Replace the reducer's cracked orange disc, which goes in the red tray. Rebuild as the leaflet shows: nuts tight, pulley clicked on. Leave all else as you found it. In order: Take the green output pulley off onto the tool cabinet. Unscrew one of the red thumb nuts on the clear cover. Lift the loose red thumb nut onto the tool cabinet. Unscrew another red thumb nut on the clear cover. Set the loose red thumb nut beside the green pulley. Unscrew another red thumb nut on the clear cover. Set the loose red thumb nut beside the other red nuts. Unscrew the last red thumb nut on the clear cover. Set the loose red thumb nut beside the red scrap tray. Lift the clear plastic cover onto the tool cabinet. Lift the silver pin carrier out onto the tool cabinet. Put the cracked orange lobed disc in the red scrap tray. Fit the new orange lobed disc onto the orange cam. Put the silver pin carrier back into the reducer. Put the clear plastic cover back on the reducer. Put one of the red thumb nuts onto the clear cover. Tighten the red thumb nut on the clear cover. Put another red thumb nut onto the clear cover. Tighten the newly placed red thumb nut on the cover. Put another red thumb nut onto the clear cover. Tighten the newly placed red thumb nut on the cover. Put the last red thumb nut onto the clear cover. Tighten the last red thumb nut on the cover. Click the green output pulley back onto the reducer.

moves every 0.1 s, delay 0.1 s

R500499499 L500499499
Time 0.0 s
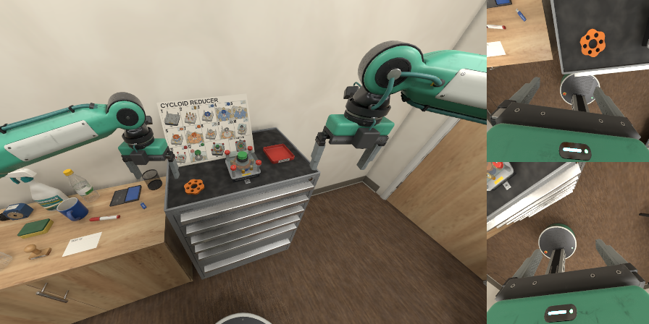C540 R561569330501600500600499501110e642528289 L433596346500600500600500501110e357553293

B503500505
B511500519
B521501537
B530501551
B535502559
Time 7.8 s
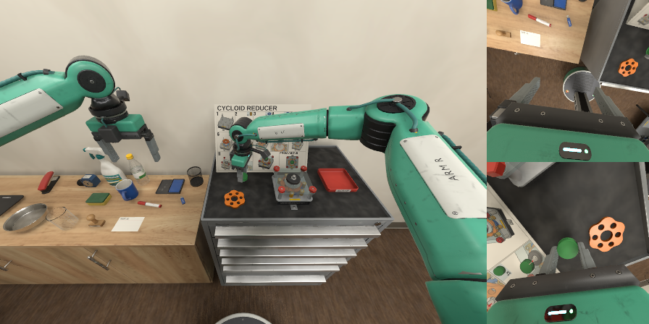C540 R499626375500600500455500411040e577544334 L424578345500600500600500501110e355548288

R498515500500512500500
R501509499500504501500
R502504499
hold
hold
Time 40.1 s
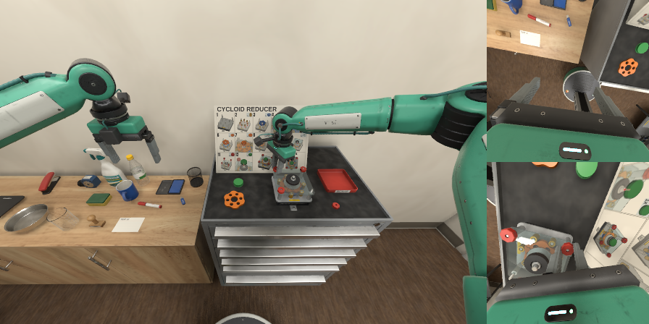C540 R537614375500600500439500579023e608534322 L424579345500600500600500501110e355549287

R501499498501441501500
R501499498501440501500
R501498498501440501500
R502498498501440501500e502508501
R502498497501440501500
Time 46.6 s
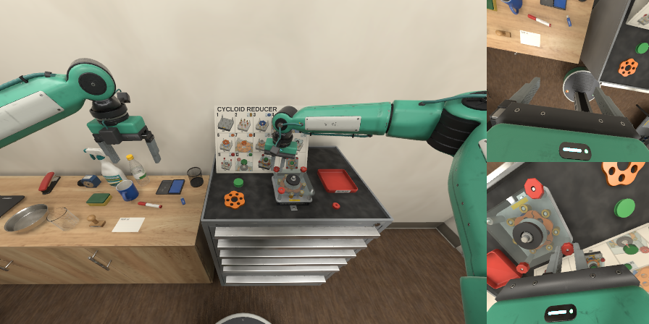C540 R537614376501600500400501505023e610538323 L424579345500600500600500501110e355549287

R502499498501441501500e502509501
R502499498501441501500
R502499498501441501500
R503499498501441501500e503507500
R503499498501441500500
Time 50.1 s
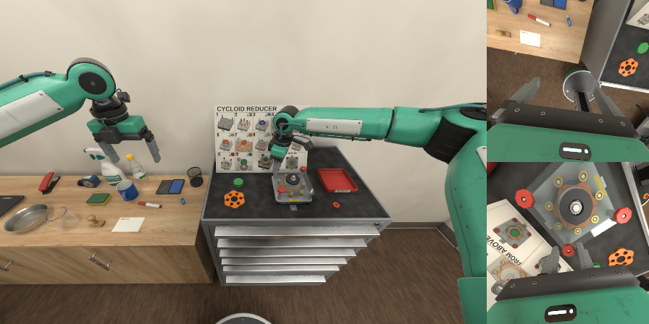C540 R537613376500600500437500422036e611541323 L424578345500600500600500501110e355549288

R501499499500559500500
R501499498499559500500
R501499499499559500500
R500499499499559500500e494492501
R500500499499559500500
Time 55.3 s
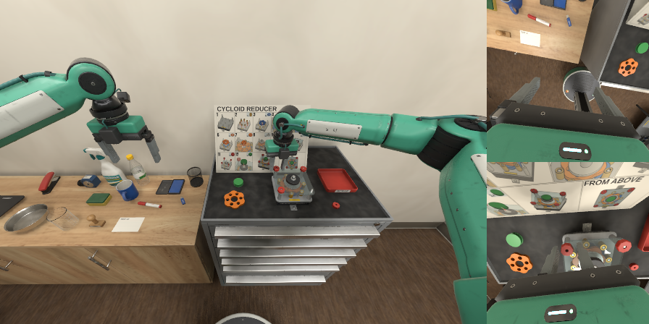C540 R537613376500600500599500489036e612547323 L424578345500600500600500501110e355548288

R500499499500559500500
R501499499499559501500e497496501
R501499499499559501500
R500499499499559500500
R500499499499559500500
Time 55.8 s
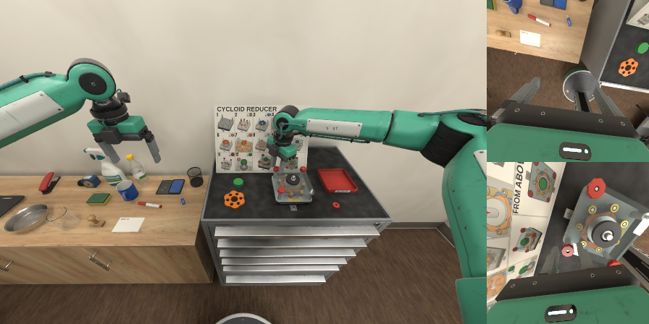C540 R537613376500600500533500406036e612544323 L424579345500600500600500501110e355549288

R501499499500559500500e497493500
R501499498500559500500
R501499498499559500500
R501499499499559500500e496494501
R501499499499559500500
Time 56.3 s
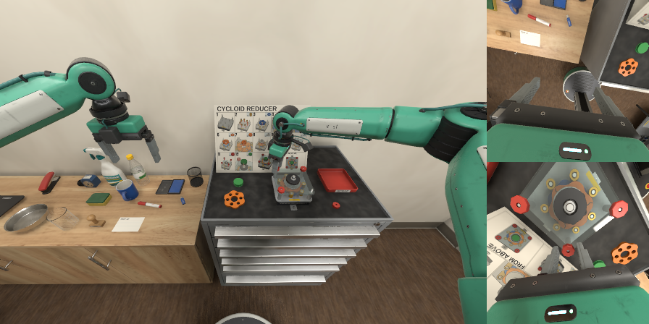C540 R537613375500600500429500429036e611540323 L424578345500600500600500501110e355548288

R500499499500558500500
R501499499500552500500e495493501
R501499499499542500500
R500499499500525500500
R501500499500510500476
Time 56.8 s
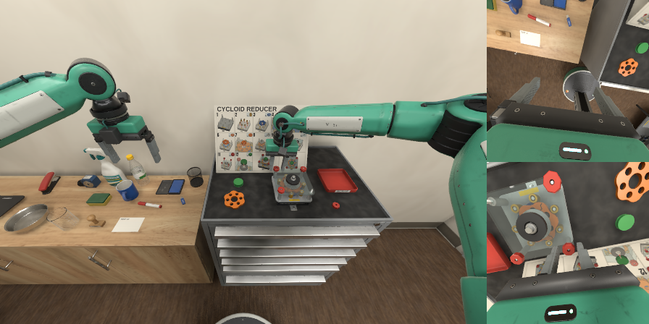C540 R537613376500600500401500515036e610537323 L424579345500600500600500501110e355549288

R501499499
hold
R502499499500500500500
R502499499500496500500
R502499499501477500500
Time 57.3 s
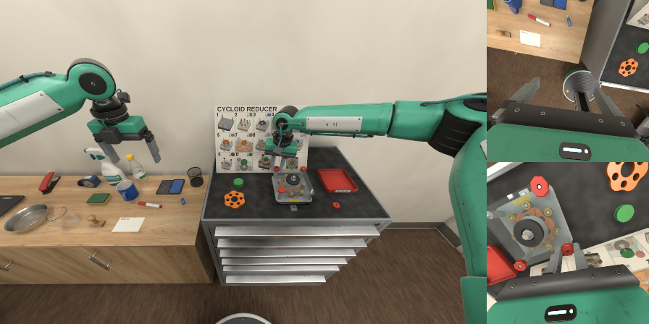C540 R537613376499600500402499519023e610537323 L424579345500600500600500501110e355549288

R502499499501456500500
R502499499501446500500e500507502
R502499499501444500500
R502499499501444500500
R502499499501444500500
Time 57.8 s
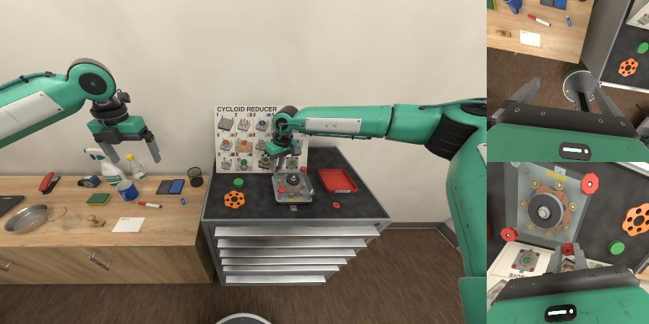C540 R537613376500600499422500438023e611541323 L424579345500600500600500501110e355549288

R502499499502444500500e502506500
R502499499502444500500
R502499499501444500500
R502499499501445500500
R502499499501445500500e501504500
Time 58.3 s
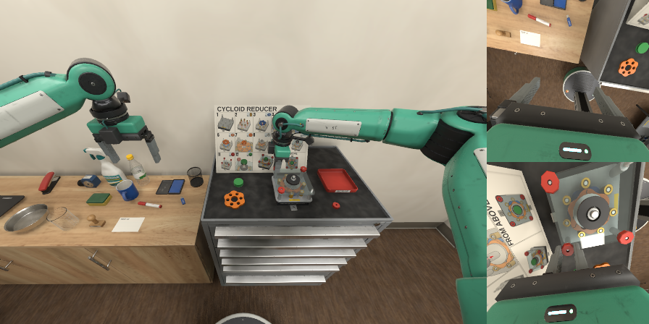C540 R537613375500600500516500401023e612545323 L424579345500600500600500501110e355549288

R502499499501444500500
R502499499502444500500
R502499499502445501500
R502499499501445501500e501504500
R502498499501444501500
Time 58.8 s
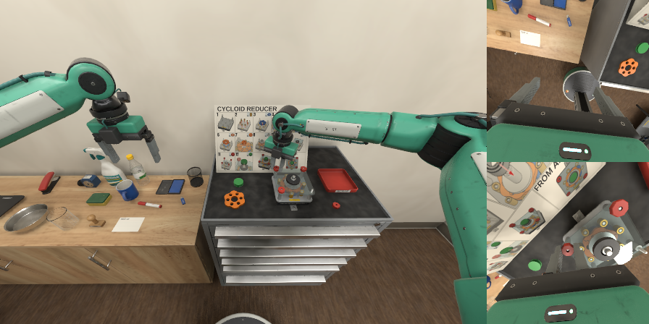C540 R537613375500600500594500465023e612547323 L424578345500600500600500501110e355549288

R502496499501444500500
R502495499501448500500
R502496499501468500500
hold
hold
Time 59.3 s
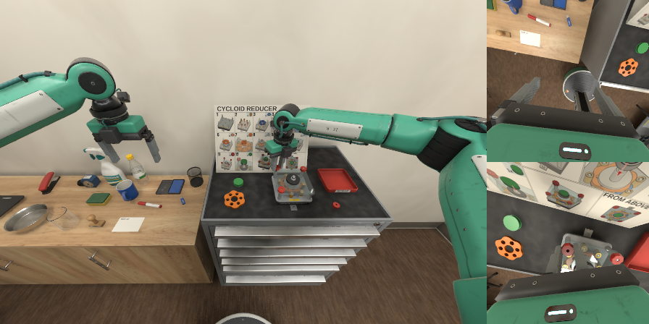C540 R537612375499600500590500544023e613549323 L424578345500600500600500501110e355549288

R501499499500500500500
hold
hold
R501489499500508499500
R498481499500518499500e495488501
R490486497500531500500e489487504
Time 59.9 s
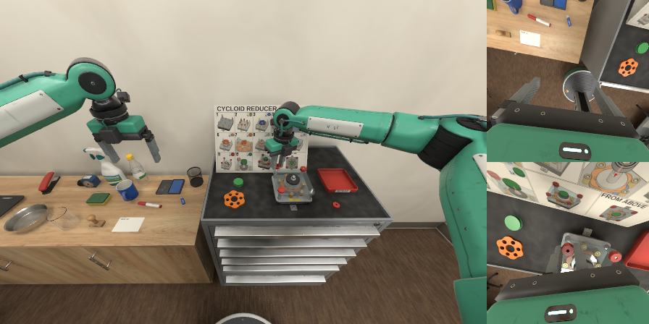C540 R536608375500600500594500533023e612546323 L424578345500600500600500501110e355549288

R481498494499544500500
R476508493499551500500
R475514494499554500500
R477518494500555501500e482504509
R478519494500556501500e480502509
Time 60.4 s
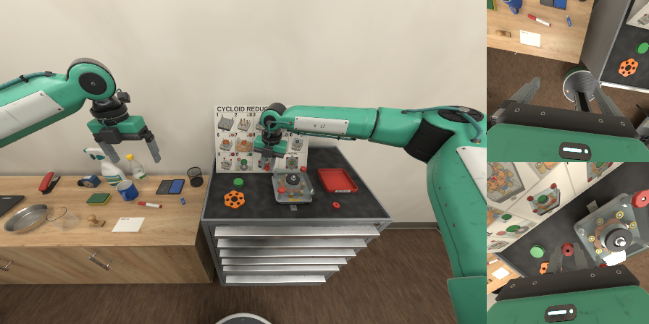C540 R524613373501600500582499443023e604545327 L424579345500600499600500501110e355549288

R478519494500556500500
R479520494499556500500
R482523495499556500500
R485524496500555500500
R490524496500548500500e487507505
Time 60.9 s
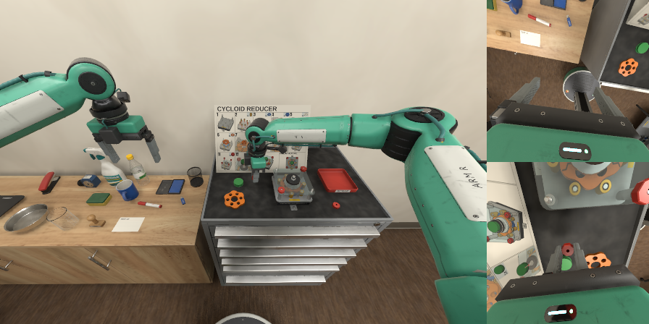C540 R513625371501600499490500400023e594548332 L424578345500600500600500501110e355549288

R494522497500539501500
R498515498500523501500
R501509498
hold
R501501499
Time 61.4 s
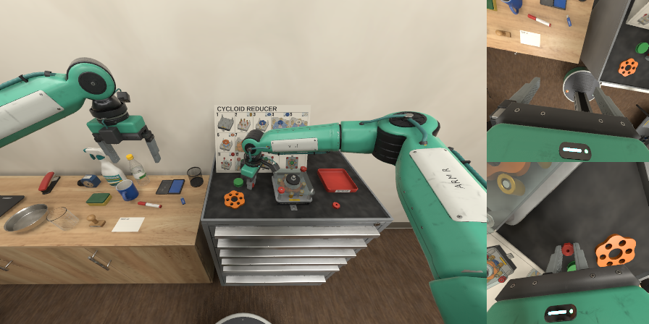C540 R511632371500600500455500411023e591550333 L424578345500600500600500501110e355549288

hold
hold
R501500499500500500510
R501499499500500500508
hold
R502496499
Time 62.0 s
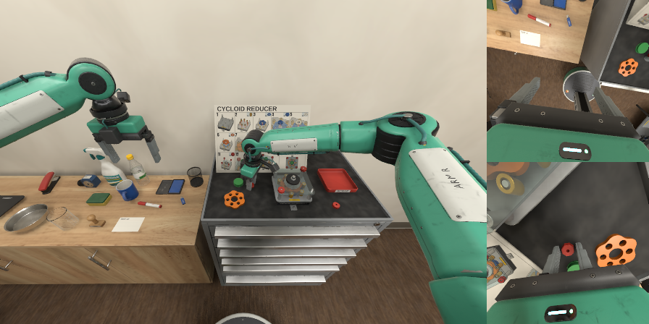C540 R511632371500600500455500411031e591550333 L424578345500600499600500501110e355549288

R502489499500503500500
R502481498500509500500
R506477494500523500500
R511476489500537500503
R516476486500546499500
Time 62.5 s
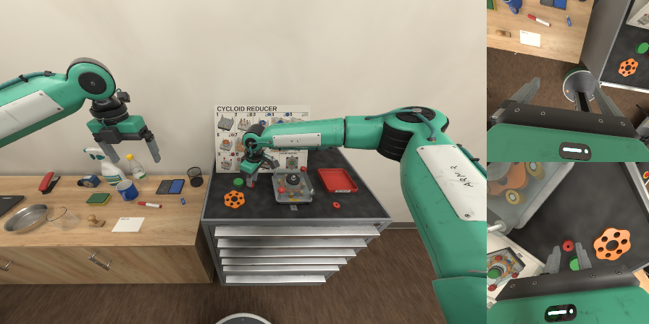C540 R513624369500600500434500425032e595544330 L424578345500600500600500501110e355549288

R520477483499549499500e517477489
R521479481499550500500
R522480481499551500500
R522481480499551500500
R522482480499550500500
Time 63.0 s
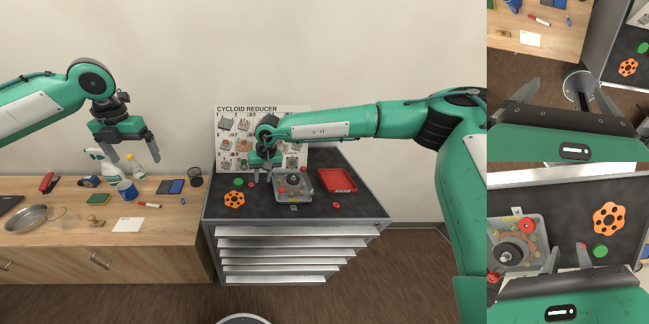C540 R523613360500600500400500509034e606533323 L424578345500600500600500501110e355549288

R523483480499550499500e517481484
R523484480499550499500e517480482
R521488481500545500500
R518494483500538500500
R512502490499526500500
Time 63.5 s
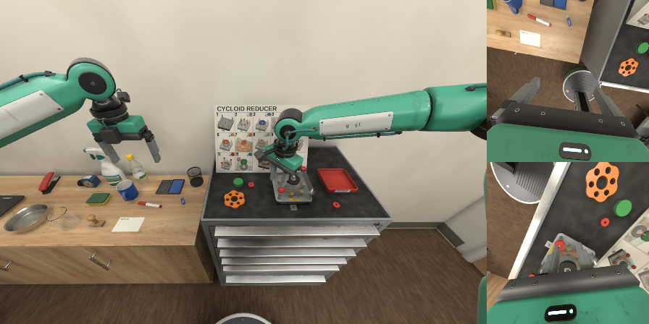C540 R535605350500600501445499584034e617524313 L424578346500600500600500501110e355549288

R505507496499513500500
R501506499499505499500
R500503499
R500500498500500500500
hold
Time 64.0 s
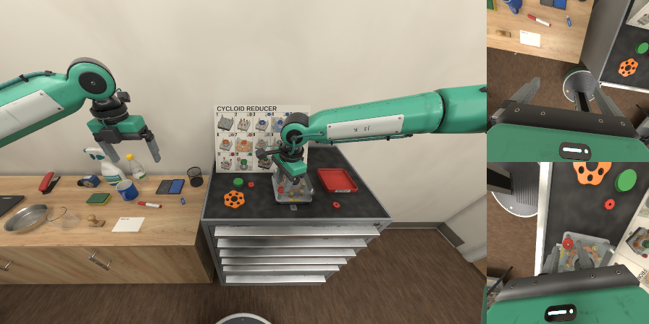C540 R537608348501600500462501593034e617524313 L424578346500600499600500501110e355549288

R501499499
hold
hold
hold
R500506499500499500500
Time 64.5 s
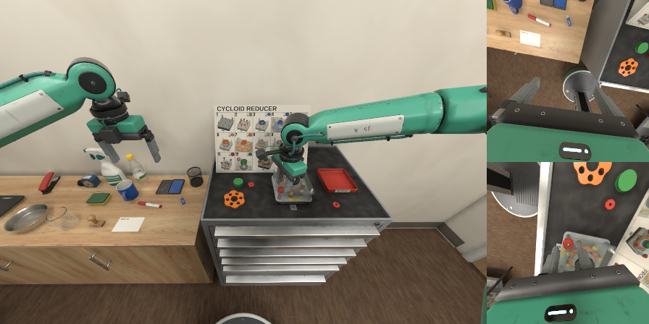C540 R537608348500600500462500593034e617524313 L424578346500600500600500501110e355549288

R500512499
R500512499
R501509500
R501506499
hold
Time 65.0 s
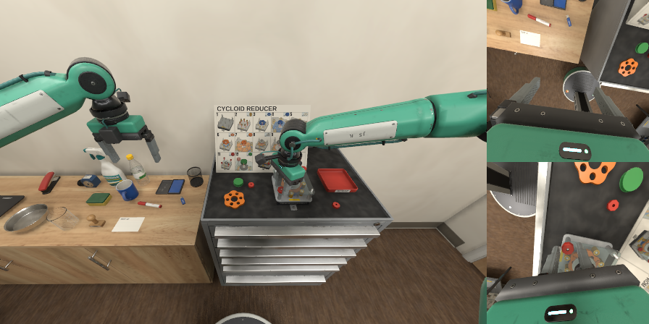C540 R536613348500600500461501592034e617527315 L424578346500600500600500501110e355549288

hold
R501500499501499500478
hold
R500500499500500500500
hold
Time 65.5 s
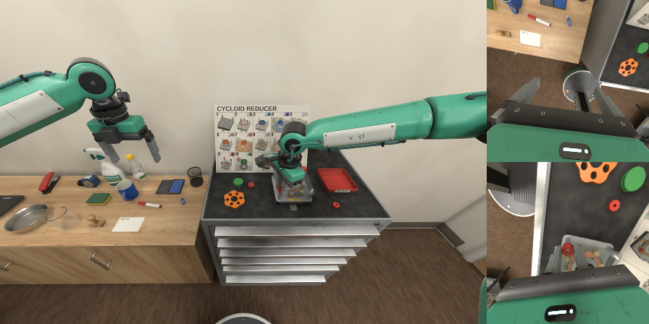C540 R536614348500600500460500592023e617527315 L424578346500600500600500501110e355549288

hold
hold
R500499499500475500500e502503501
R500499499500450500500
R500499499500442500500
R501499499500441501500e502509502
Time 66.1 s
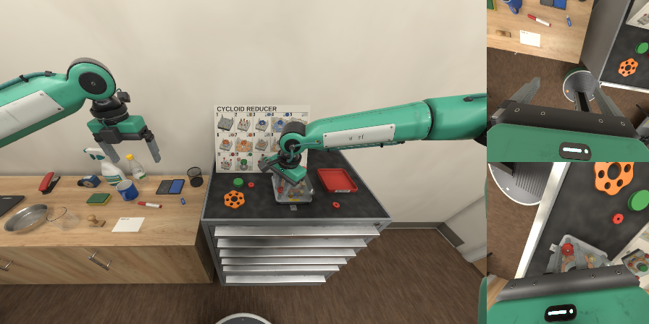C540 R536614348501600500423501563023e617530316 L424578346500600500600500501110e355549288

R501499499501441501500
R501499499501441501500
R501499499501441501500
R500499499501441501500e502508501
R501499499501440501500
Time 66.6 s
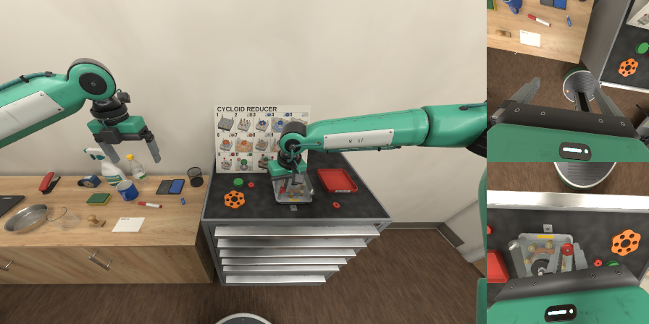C540 R536614348501600500409500458023e619535316 L424579345500600500600500501110e355549288

R501499499501440501500
R501499499501441501500e502507501
R501499499501441500500
R501499499501441500500
R501499499501441500500e501507501
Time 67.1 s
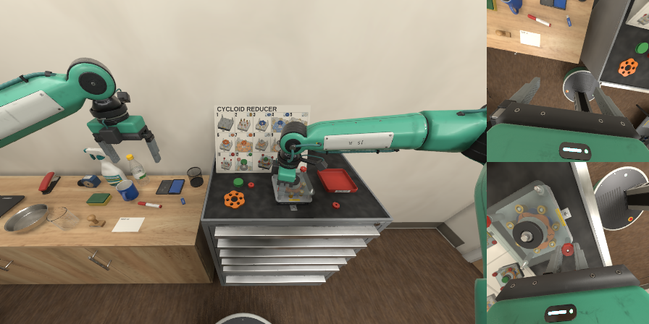C540 R536614348500600500499500400023e621539317 L424579345500600500600500501110e355549288

R501499499501441500500
R501499499501441501500e500505501
R501499499501441501500
R501499499501441501500
R501499499501440501500e500506501
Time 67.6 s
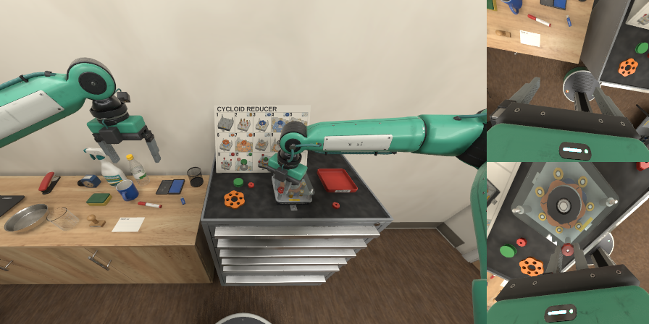C540 R536614348501600499589499455023e621542317 L424579345500600500600500501110e355549288

R501499499501440501500
R501499499501441501500
R501499499501444501500e502506500
R501499499501456501500
R501499499501470501500
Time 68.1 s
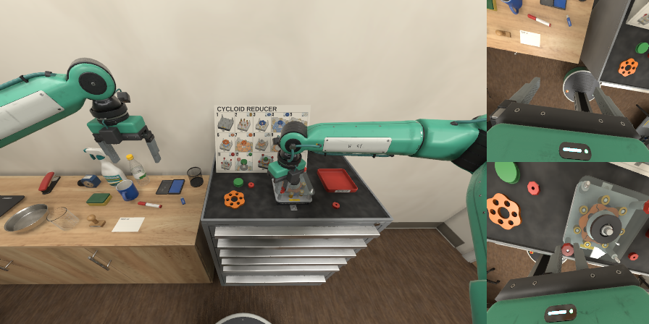C540 R536614348501600500582500558023e622544317 L424578345500600500600500501110e355549288

R501499499500484500500
R501499499500493500513
hold
R500499499
hold
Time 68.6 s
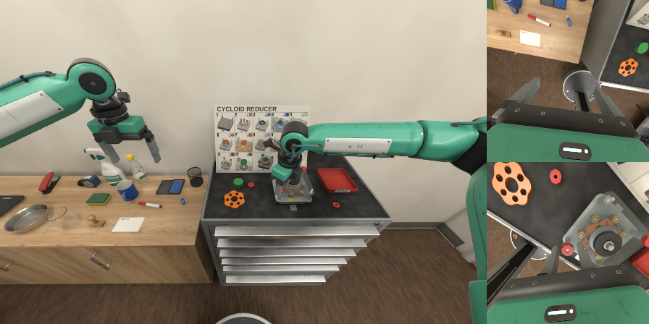C540 R536614348500600500567500574036e622545317 L424578346500600500600500501110e355549288

R500499499500504500500
R501499499500525500500e499496500
R501499499500547500500
R500499498500557500500
R500500498499559500500e497495501
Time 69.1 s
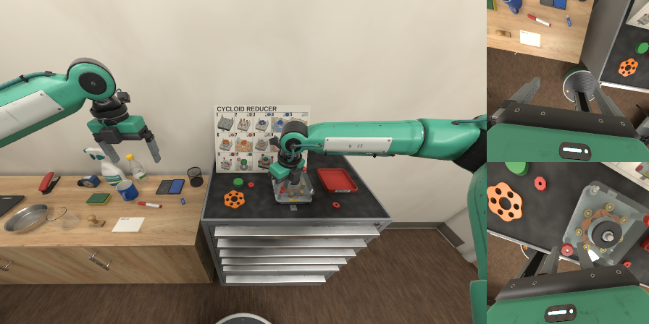C540 R536614348500600500594499535036e622544317 L424578345500600500600500501110e355549288

R501500499499560500500
R501499500500560500500
R501499499500559500500e498495500
R501499498500559500500
R500499499500559500500e499494500
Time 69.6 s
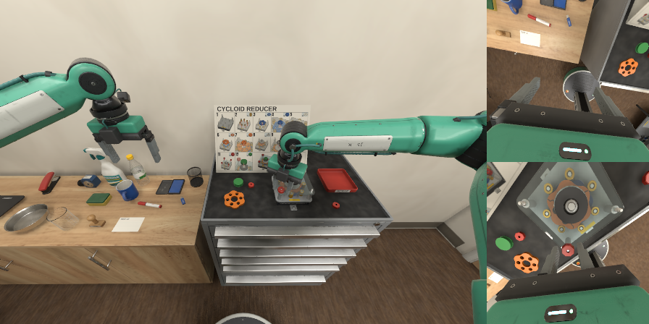C540 R536614348501600500572500430036e621540317 L424578345500600500600500501110e355549288

R500499499500559501500
R501499499499559500500e498494500
R501500499499559500500
R500499499500559500500
R500499498500559500500e497493500
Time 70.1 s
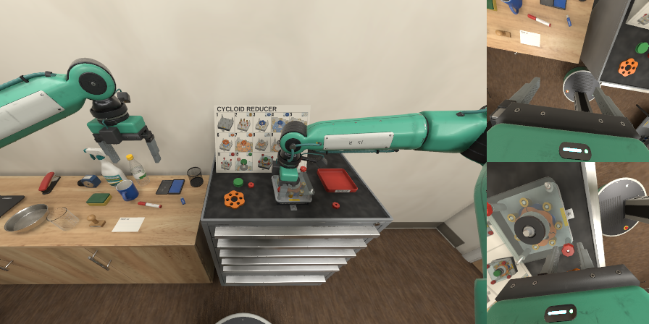C540 R536614348500600500479500402036e620538316 L424579345500600500600500501110e355549288

R501499499500559500500
R501499499500559500500e496492500
R500499499499559500500
R500499499499559500500
R501500499500559500500e496492500
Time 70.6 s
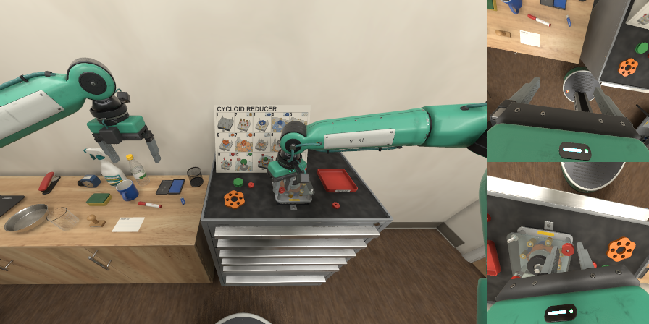C540 R536614348500600500401500487036e619533316 L424578346500600500600500501110e355549288

R501499499500559500500
R501499498499559500500
R501499499499559500500e494490500
R500499499500559500500
R500499499500556499500
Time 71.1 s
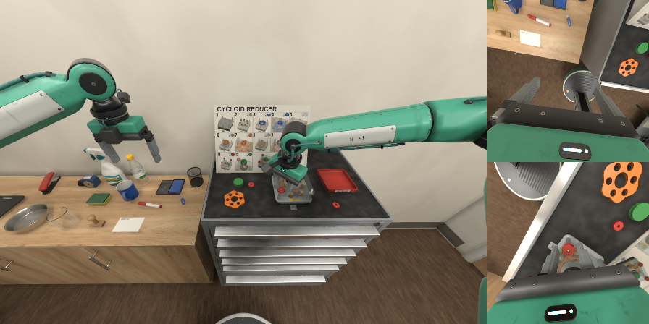C540 R536614348500600500445500584036e617527315 L424579346500600500600500501110e355549288

R501499499499540500500
R501499499499522500476
R501500499500510500500
hold
hold
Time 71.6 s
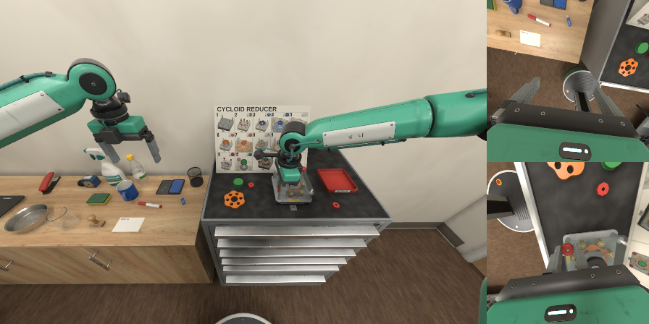C540 R536614348500600500495500600023e616526315 L424579346500600500600500501110e355549288

hold
hold
R501499499500475500500e500503501
R501499499501450500500
R501499499501441500500
R501499499501441501500e503510502
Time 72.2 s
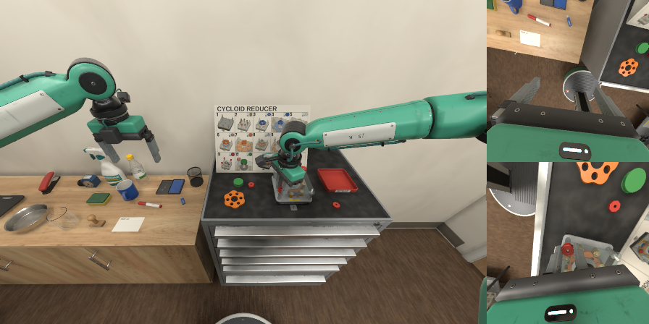C540 R536613348501600500440501580023e617529315 L424578346500600500600500501110e355549288

R501499499501441501500
R501499499501441501500
R501499499501441501500e502510502
R500499499501441501500
R500499499501440501500
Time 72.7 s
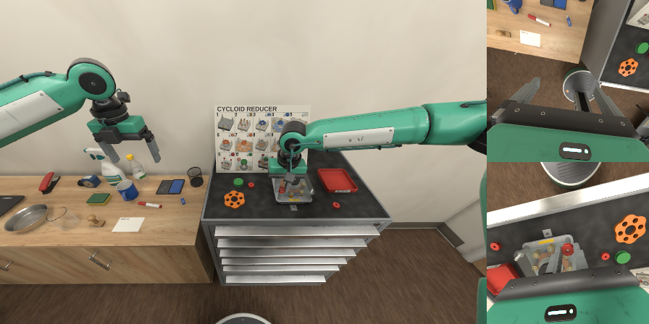C540 R536614348501600499402501481023e619533316 L424579345500600500600500501110e355549288

R501499499501440501500e503509501
R501499499501441501500
R501499499501441501500e503507500
R501499499500441501500
R501499499500441501500
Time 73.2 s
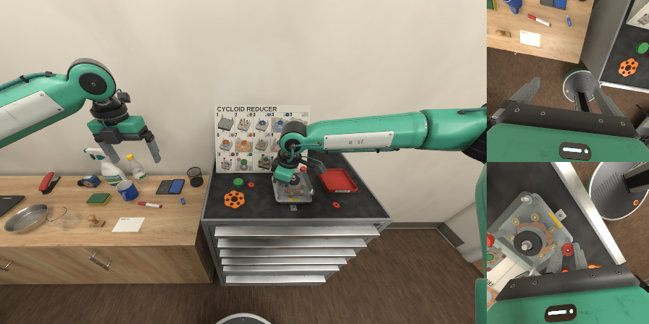C540 R536614348501600500475500403023e620537316 L424579345500600500600500501110e355549288

R501499499501441501500e501507501
R501499499501441501500
R501499499501441500500
R501499499501441500500e501506501
R501499499501440500500
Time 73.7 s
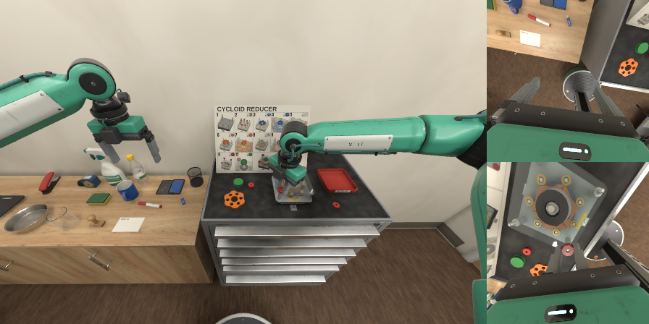C540 R536614348500600500576499435023e621541317 L424579345500600500600500501110e355549288

R501499499501440501500e499504501
R501499499501441501500
R501499499501441501500
R501499499501441501500
R501499499501444501500e499504501
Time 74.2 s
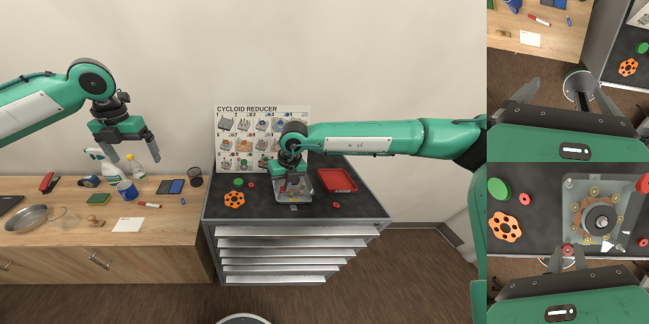C540 R536614348501600500591500541023e622544317 L424578345500600500600500501110e355549288

R501499499501460501500
R501499499501478500513
R501499499500490500500
hold
hold
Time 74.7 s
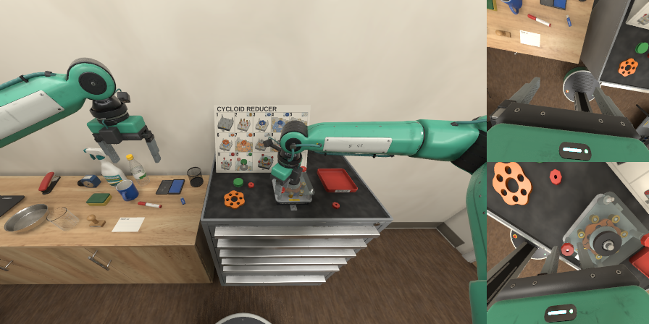C540 R536613348500600500567500575036e622545317 L424578346500600500600500501110e355549288

R500499499500505500500
R500499499500525500500
R500500499500547500500e500497500
R501500498500557500500
R501499498500559500500e498494500
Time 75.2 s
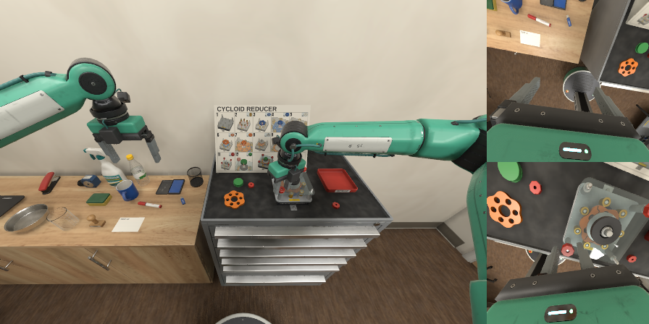C540 R536614348500600500597500525036e622544317 L424578346500600500600500501110e355549288

R501499499499560500500
R500499499499559500500
R500499499500559500500e499495500
R501499499500559500500
R501499499500559500500e498494500
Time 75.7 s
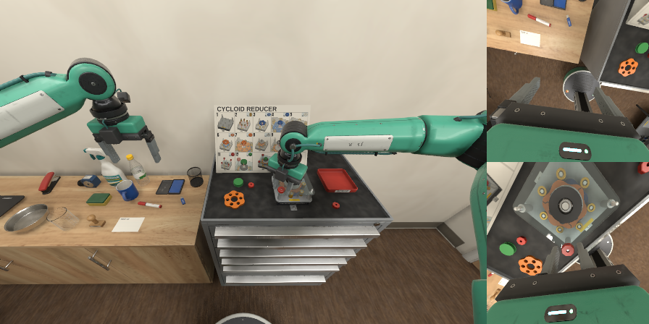C540 R536614348500600500564500423036e621541317 L424579346500600500600500501110e355549288

R500499499500559500500
R500499499499559500500e498493500
R501500499499559500500
R500499499500559500500
R500499499500559500500e497493500
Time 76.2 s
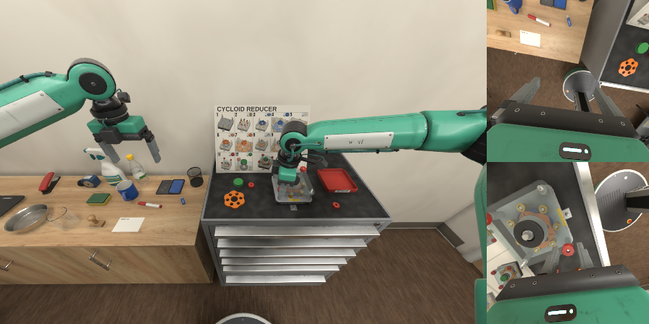C540 R536614348500600500458500409036e620537316 L424579345500600500600500501110e355549288

R501499499500559500500
R501499499500560500500
R501499498499560500500e496492500
R501500498499559500500
R500499499500559500500
